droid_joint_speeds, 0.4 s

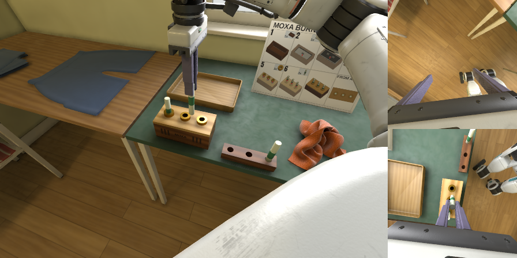R joints 102 43 -86 88 -81 103 6, 497 -237 1010, -1 0 -100, -66 75 1, 17. L joints 107 64 -87 112 104 -104 50, 400 300 1013, 0 0 -100, 0 -100 0, 128. Torso joints 323. Base. Head -30 48. Camera 138 -39 1291, 58 -34 -74, -50 -87 0

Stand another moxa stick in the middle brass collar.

[-0.06, -0.14, -0.03, -0.18, -0.06, -0.07, -0.05, 0.91, 0.00, 0.00, 0.00, 0.00, 0.00, 0.00, 0.00, 0.00, 0.000, 0.000, 0.000, 0.000, 0.00, 0.00]
